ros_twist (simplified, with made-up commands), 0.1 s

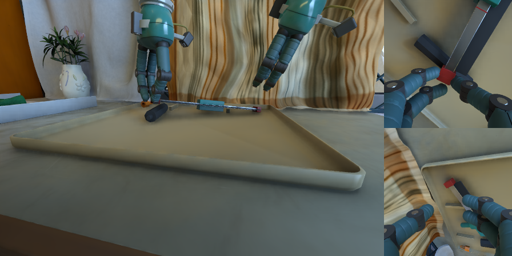R 549 -157 85, 43 21 -88, -85 41 -32, 37, tips 0 -27 146, 12 26 146, -12 27 147. L 513 78 51, -1 11 -99, -81 -59 -6, 8, tips 0 12 144, 12 -18 148, -12 -8 145. Base. Head 0 16. Camera 177 0 81, 96 0 -28, 0 -100 0

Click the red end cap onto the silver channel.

right_twist: {linear: {x: -0.163, y: 0.065, z: 0.038}, angular: {x: -0.01, y: 0.34, z: -0.45}}
right_gripper: {position: 0.037}
right_thumb: {thumb_x: 0.000, thumb_y: 0.000, thumb_z: 0.000}
right_index: {index_x: 0.000, index_y: 0.000, index_z: 0.000}
right_middle: {middle_x: 0.000, middle_y: 0.000, middle_z: 0.000}
left_twist: {linear: {x: -0.192, y: -0.085, z: -0.015}, angular: {x: -0.03, y: 0.01, z: 0.92}}
left_gripper: {position: 0.000}
left_thumb: {thumb_x: 0.000, thumb_y: 0.000, thumb_z: 0.000}
left_index: {index_x: 0.000, index_y: 0.000, index_z: 0.000}
left_middle: {middle_x: 0.000, middle_y: 0.000, middle_z: 0.000}
cmd_vel: {linear: {x: 0.000, y: 0.000}, angular: {z: 0.00}}
head: {pan: 0.00, tilt: 0.00}
